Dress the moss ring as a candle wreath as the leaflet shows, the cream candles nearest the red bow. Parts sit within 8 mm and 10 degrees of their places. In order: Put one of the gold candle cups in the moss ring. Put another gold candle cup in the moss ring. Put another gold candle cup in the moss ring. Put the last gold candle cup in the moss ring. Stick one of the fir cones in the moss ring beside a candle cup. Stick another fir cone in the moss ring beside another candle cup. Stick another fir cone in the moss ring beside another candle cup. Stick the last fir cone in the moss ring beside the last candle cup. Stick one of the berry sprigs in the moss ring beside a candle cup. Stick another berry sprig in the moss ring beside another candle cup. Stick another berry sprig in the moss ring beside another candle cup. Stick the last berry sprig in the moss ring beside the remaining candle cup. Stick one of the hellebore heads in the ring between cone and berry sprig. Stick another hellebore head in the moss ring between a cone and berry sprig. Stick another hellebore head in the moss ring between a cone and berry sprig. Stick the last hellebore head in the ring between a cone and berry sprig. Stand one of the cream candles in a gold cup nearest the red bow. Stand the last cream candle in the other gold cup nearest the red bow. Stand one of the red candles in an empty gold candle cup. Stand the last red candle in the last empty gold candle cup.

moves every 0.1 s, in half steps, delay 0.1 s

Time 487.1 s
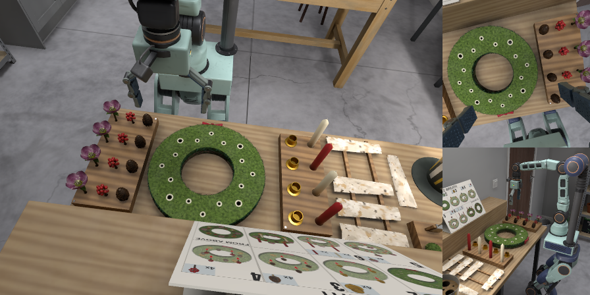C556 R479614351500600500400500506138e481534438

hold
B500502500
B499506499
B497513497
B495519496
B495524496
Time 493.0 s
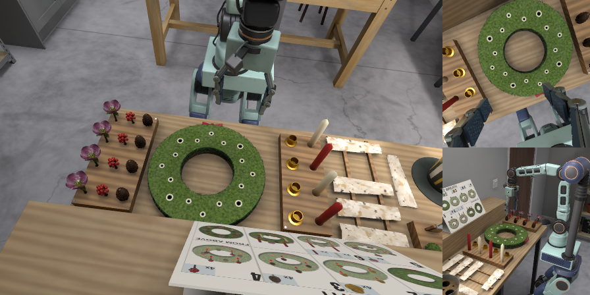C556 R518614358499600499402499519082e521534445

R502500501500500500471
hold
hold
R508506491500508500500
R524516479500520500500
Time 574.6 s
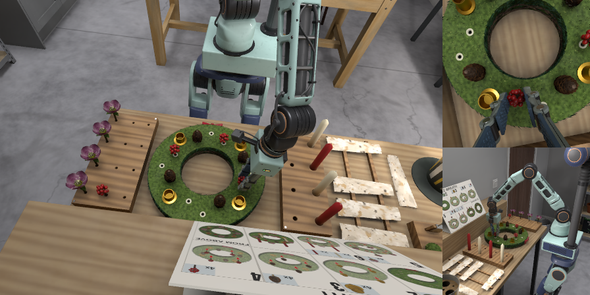C556 R529666331479598501507501600028e535537393

hold
R500496500
R500490500
R500470500
R494452499
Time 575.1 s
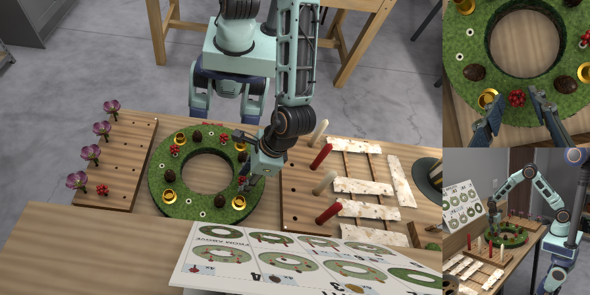C556 R529665331479598501507501600046e533535394

R465448496
R431458492
R405472489
R393482489500502500500
R389490489
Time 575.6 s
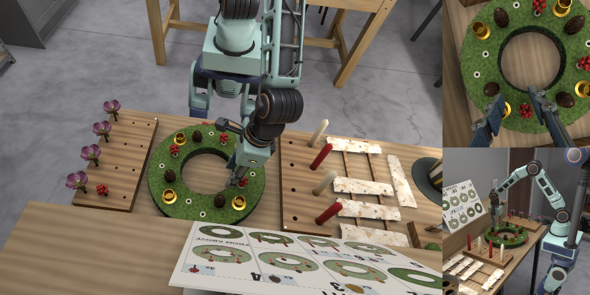C556 R512654330479598501508501600046e524531398

R390494490
R390498490
R387500488502502501500
R389502489
R389502489499502502500
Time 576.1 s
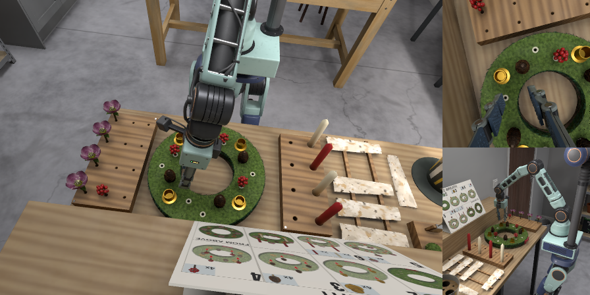C556 R482652327480598502509500600046e512535394

R388504491e444522489
R390506490
R390508490
R390510490
R390512490499502502500
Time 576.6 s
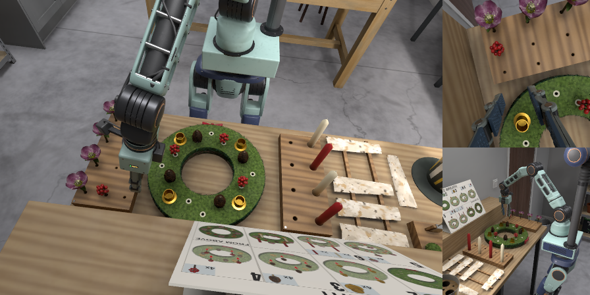C556 R451654324479598502510500600046e496543390

R400514489
R424514491
R450512494
R478508499
hold
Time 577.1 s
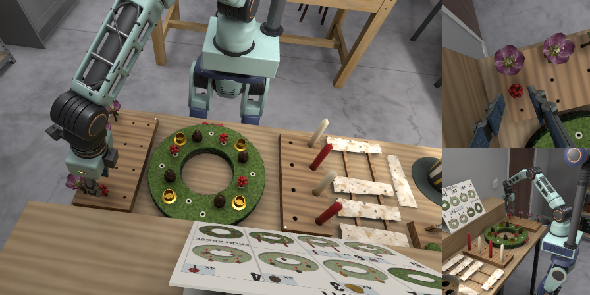C556 R430657322479598502510500599046e487551387

R500500500
hold
R500504500
R500522500500502500500
R499538497
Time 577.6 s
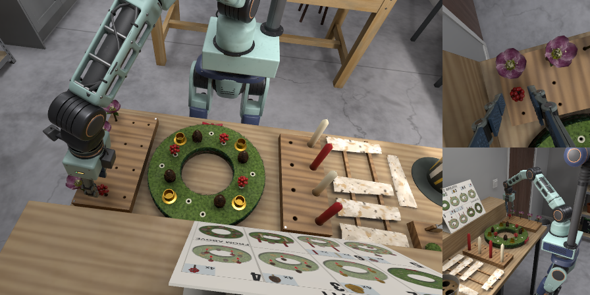C556 R430658322478598502511500599046e487552387

R499544497
R500538500500500500479
R502522501
R500508500
hold
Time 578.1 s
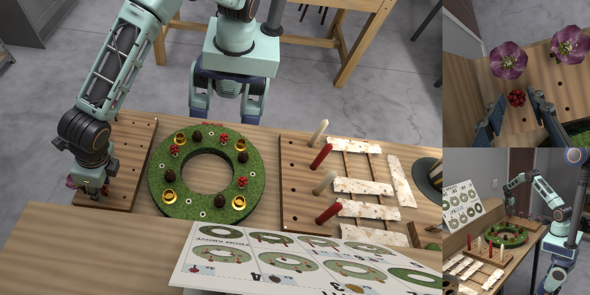C556 R430667321479598502511500599031e486556384

hold
hold
R500502500500500500494
hold
hold
R500480500
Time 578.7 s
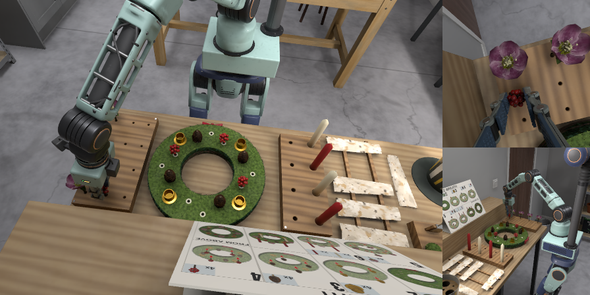C556 R430667321479598502511500599028e486556384

R500458500
R500438500
R501436498
R511442497
R527452497e513472517
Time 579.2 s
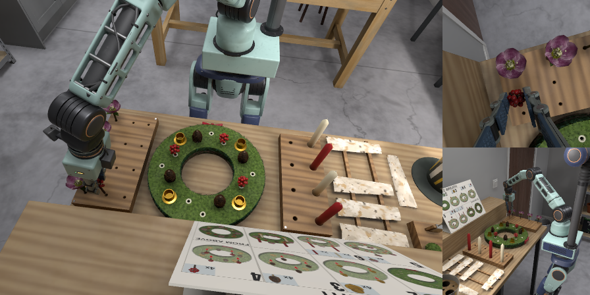C556 R431654321479598502511500599028e488549388

R558464496500498500500
R585476496
R601486493500498500500
R601492493
R602498494501498498500
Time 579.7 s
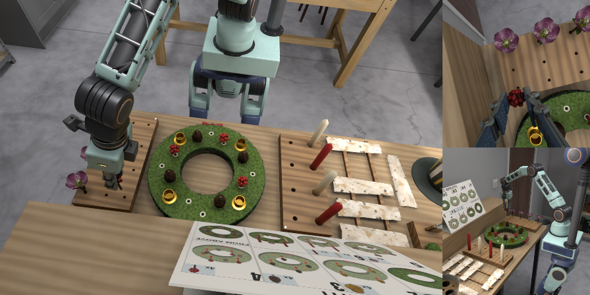C556 R450647320478598501510501600028e499540391

R601500496
R602504494501498498500
R600508495
R595514495
R586518494500498500500
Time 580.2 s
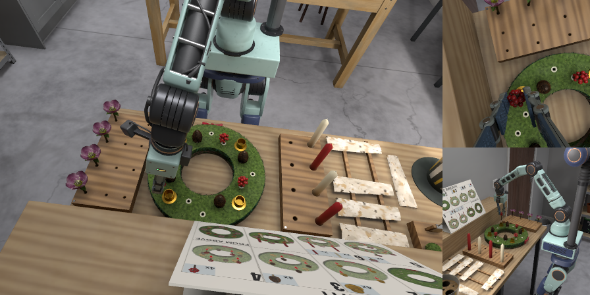C556 R478648319479598501508501600028e512537392

R562522496
R536522498
R514514499
hold
hold
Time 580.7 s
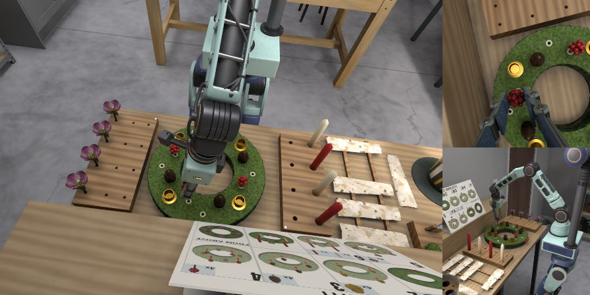C556 R490652318479598501508501600028e516538390

R500500500
R500502500
R500518500
R498532499e491514488
R498532499
R500524500
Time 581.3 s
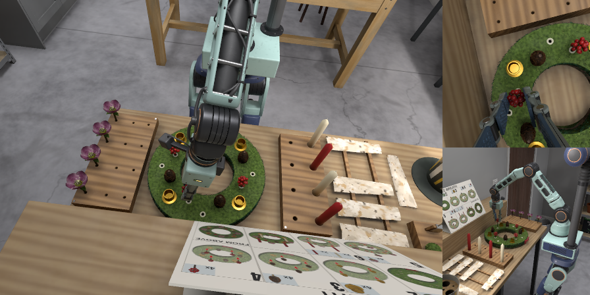C556 R490657318479598501508501600028e515540388

R502524501
R500528500
R500530500
R500528500
R500518500
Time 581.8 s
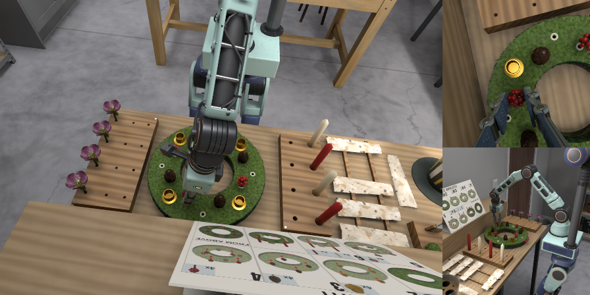C556 R490664318479598501508501600028e515543385

R500506500
hold
hold
R501502498501500498517
hold
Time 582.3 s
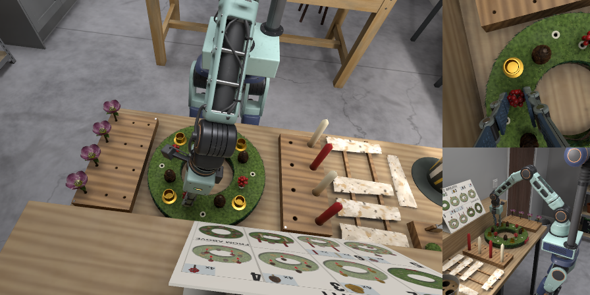C556 R490666318478598501507501600029e515544385

R498498499
R500490500
R500472500
R498456503500500500526
R481450521
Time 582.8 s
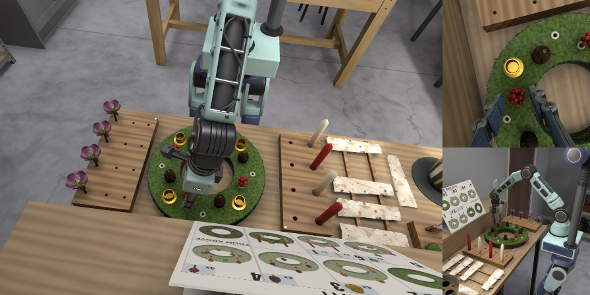C556 R490662318479598501507501600047e515541387

R463454541
R445464560
R435476569
R430484573500502500500
R432488574
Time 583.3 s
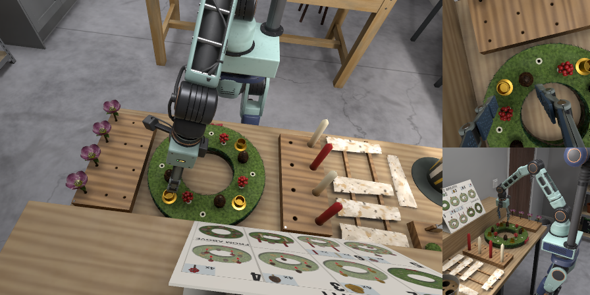C556 R477652332479598501508501600072e510531400

R432490578502502501500
R431492576
R431494576
R432496574
R431498576500502500500
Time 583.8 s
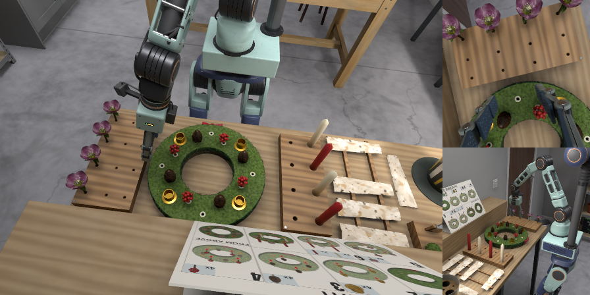C556 R458650353479598501509501600072e504525411

R431498576
R431500576502502501500
R430502577
R431504576
R431504576
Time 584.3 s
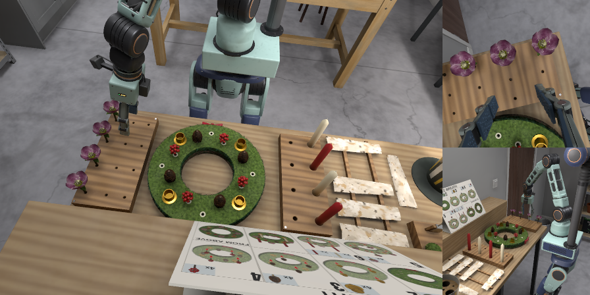C556 R439650374479598501510501600072e498522419

R433504572500502500500
R439506566
R452510551502502501500
R470510531
R488506514
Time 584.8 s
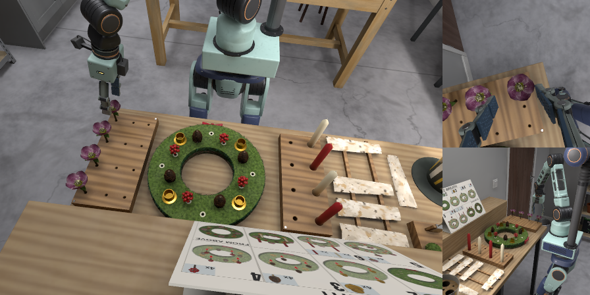C556 R424652391479598502511501599072e491523423

hold
hold
hold
R498516499
R498532499
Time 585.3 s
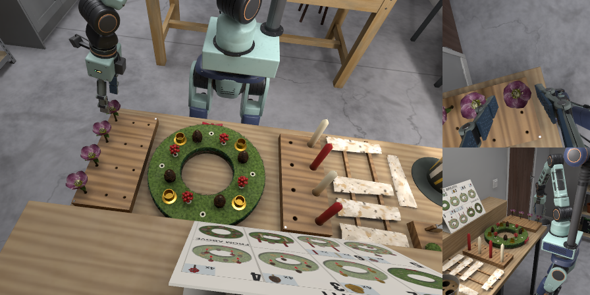C556 R423653392479598502511500599072e490524423

R500536500e478512490
R501528498500500500478
R502516501
R500508500
R500502500
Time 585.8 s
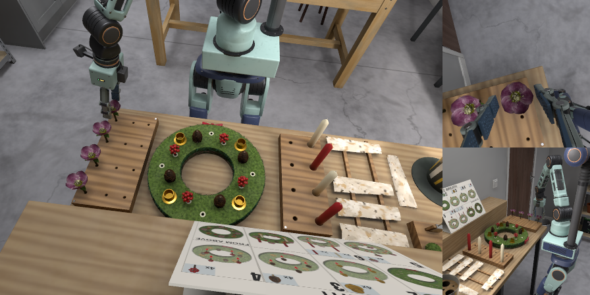C556 R422660392479598502511500599058e486526420

hold
hold
R500500500500500500494
hold
hold
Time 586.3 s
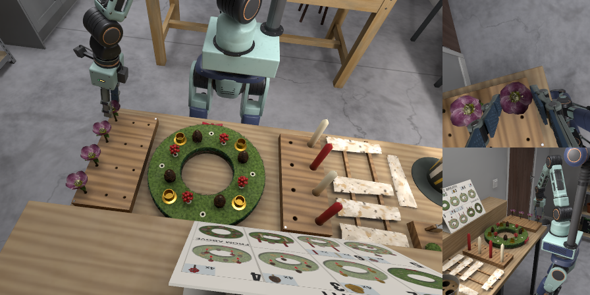C556 R422660392479598502511500599054e486526420

R500476500
R500450500
R500436500
R503434499
R521444496
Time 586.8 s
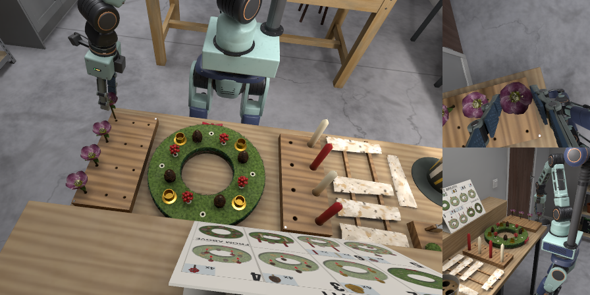C556 R423647392479598502511501599054e492521426

R547462495
R578476489500498500500
R600486486
R612492486
R612496486
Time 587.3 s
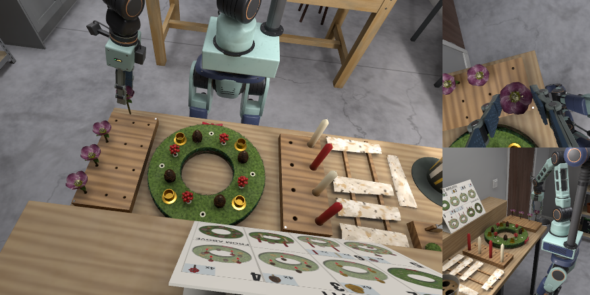C556 R444641389478598501510501599054e506516434

R614500487501498498500
R611502488
R609504487
R613506484500498496500
R613508484
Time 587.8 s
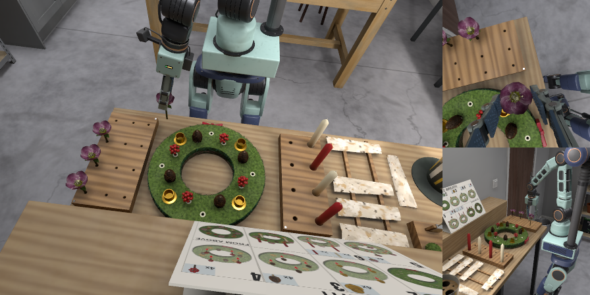C556 R475642385478598501509501600054e516513442

R610510485
R610510485
R604512488501498498500
R577514491
R551516492
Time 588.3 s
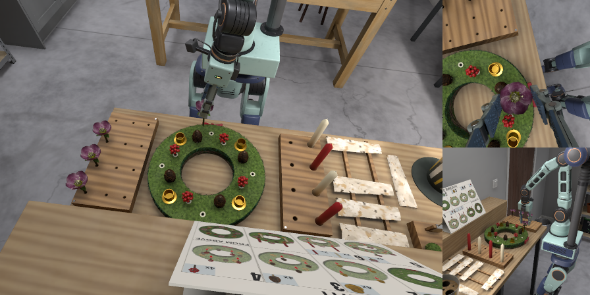C556 R502644382478598502508500600054e520513441

R524510495
R508504498
hold
R500500500498500499500
hold
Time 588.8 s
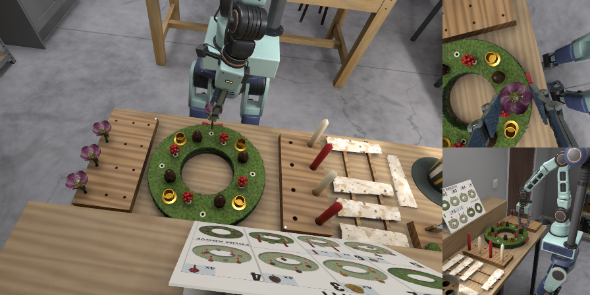C556 R505646381479598501508501600054e520513440

hold
R498518499
R498532499
R501532498
R502524501
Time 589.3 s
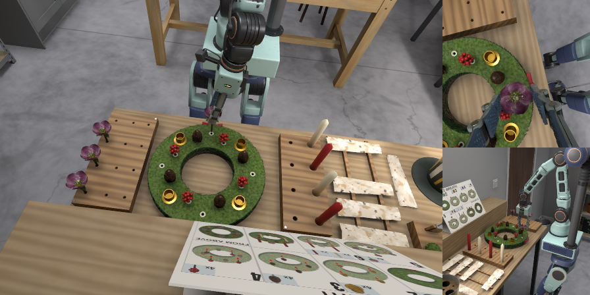C556 R505651381479598501508501600054e519514435

R501524503
R500528500
R500530500
R500530500
R500518500
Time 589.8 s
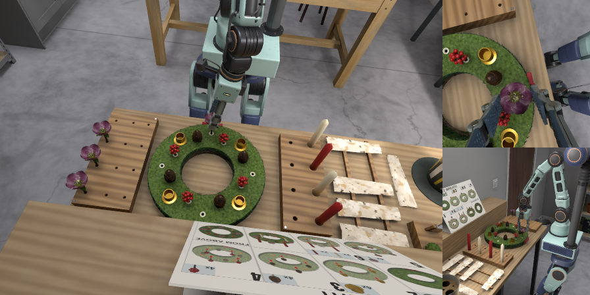C556 R505658381479598501508501600054e519516427

R500506500
hold
hold
R500500500501500498518
hold
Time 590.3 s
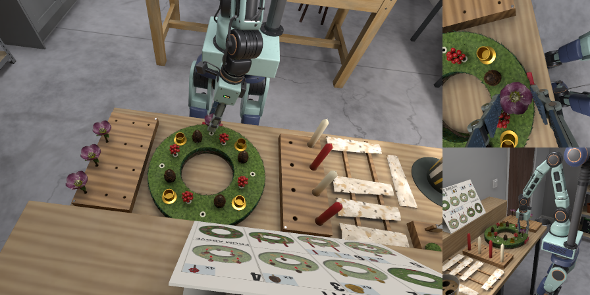C556 R505659381479598501508501600055e519516427

R500498500500500500500
R500492500
R500474500
R496454500
R479444497
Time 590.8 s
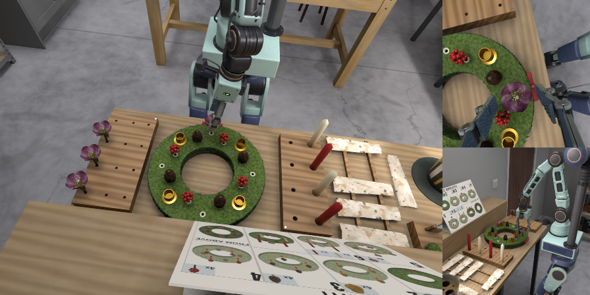C556 R505653381479598501508501600072e519515433

R456444493
R428458489
R409474487502502501500
R398488485
R398496485
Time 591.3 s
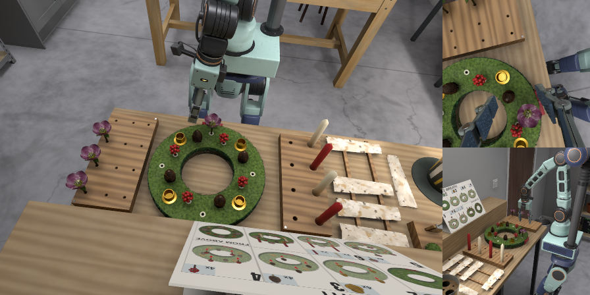C556 R485644378480598502508500600072e516514437

R400502486499502502500
R400504486
R398508485e457514466
R398510485e451516465
R400512486499502502500
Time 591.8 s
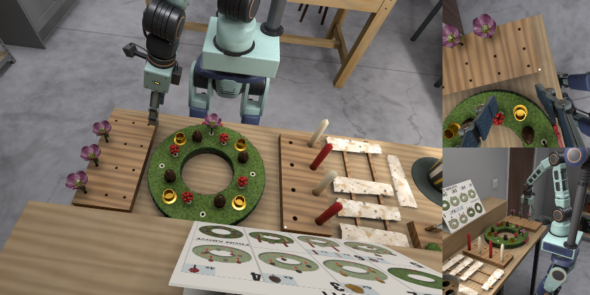C556 R457645374480598502509500600072e506517428

R400514486
R401516487501502503500
R404518486
R409520487
R412520489
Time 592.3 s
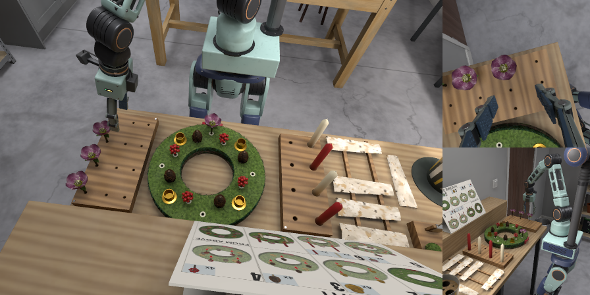C556 R431649371480598503510499599072e491525418

R433520492499502502500
R459516495
R482510494
hold
R500500500
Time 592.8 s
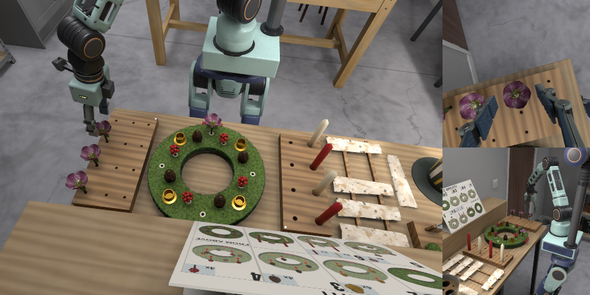C556 R420653369479598503511499599072e484530414

hold
R500502500
R501514498
R501530498
R500534500
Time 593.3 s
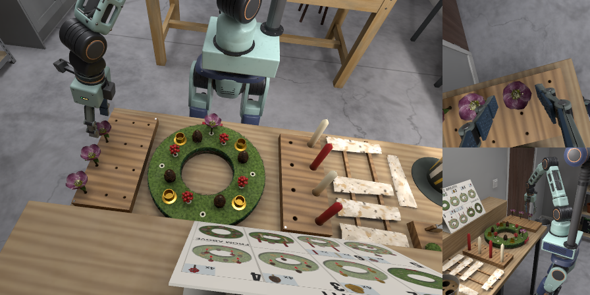C556 R420656369479598503511500599072e483531413

R500528500498500499478
R500516500
hold
R500502500
hold
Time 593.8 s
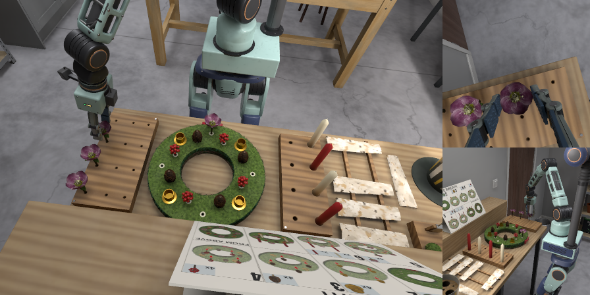C556 R420660369479598502511500599054e482533411

hold
R500500500500500500494
hold
hold
R500480500
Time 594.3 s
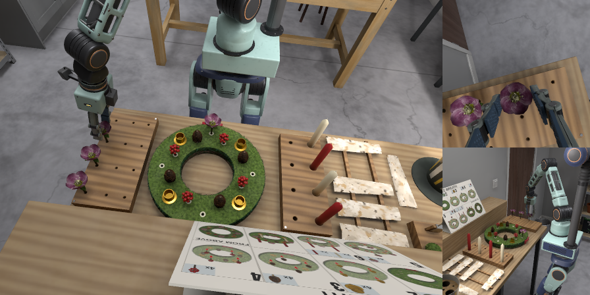C556 R420660369479598502511500599054e482533411

R500458500
R500448500
R504452498
R525460489e522482517
R550470478502498501500e531482511
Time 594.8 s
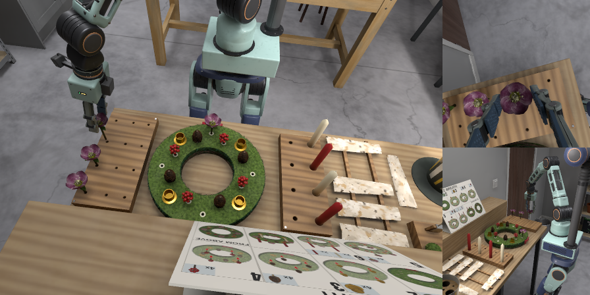C556 R422648368480598502511501599054e487528416

R572476467
R583482460500498500500
R591484458
R590486460500498500500
R589490461501498498500
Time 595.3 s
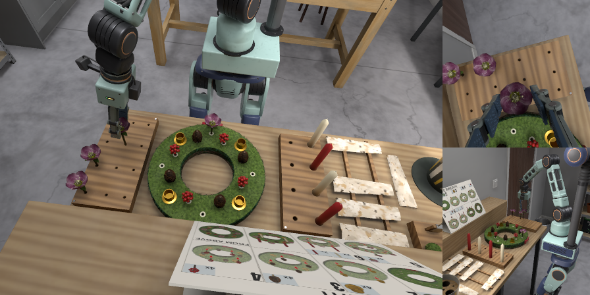C556 R444643358478598501510501600054e498523416

R590494460501498498500
R585502461501498498500
R578508464
R556514475498498499500
R534518485
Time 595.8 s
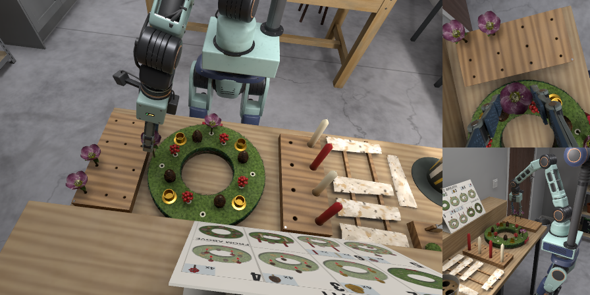C556 R466644349479598501508500600054e506523413

R515512495
hold
hold
hold
hold
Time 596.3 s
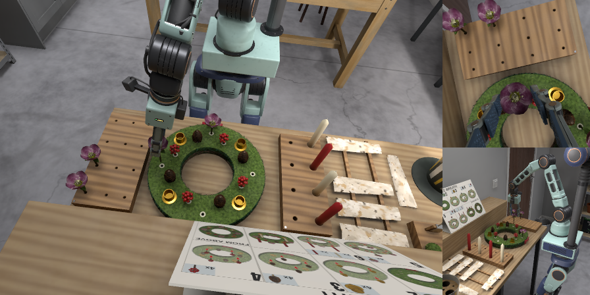C556 R468645348479598501507501600054e506524412

R500518500
R500534500
R500534500
R500526500e488508489
R501524503
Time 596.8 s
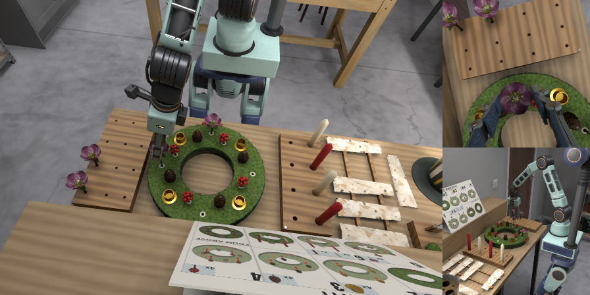C556 R468652348479598501507501600054e505526409

R499528502
R500532500
R502528501
R502518501
hold
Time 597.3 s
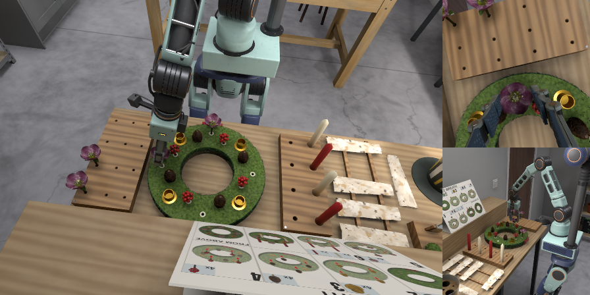C556 R468659348479598500507501600054e503528405

hold
R500502500503500499518
hold
R500498500
R500490500
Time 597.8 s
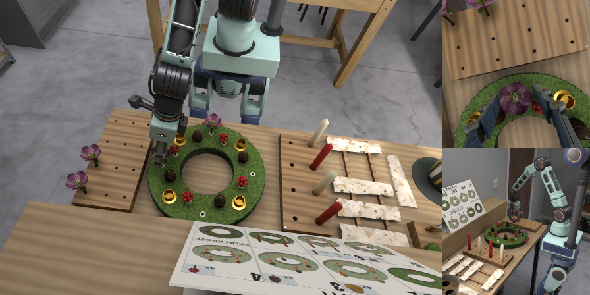C556 R468659348479598502507500600072e503528405

R500472500
R496454500
R473438498
R450436499500502500500
R425454498
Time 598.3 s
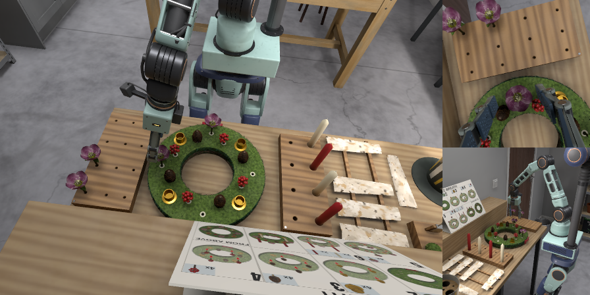C556 R462646348479598501508500600072e503525411

R410476497500502500500
R404498498500502500500
R403508497500502500500
R403516500
R404524498499502502500
